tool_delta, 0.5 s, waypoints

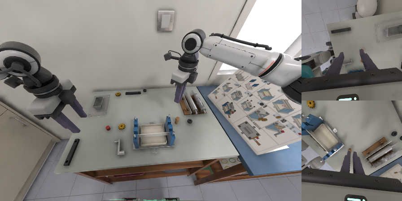R 137 358 357, 0 100 -1, 67 1 74, 10. L -291 355 221, 0 100 0, -7 0 100, 60. Base. Head 0 46. Camera 532, 0 72 70, 100 0 0

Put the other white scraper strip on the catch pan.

R497621542499500562501 L500500500501500499500 B500500500 E499500
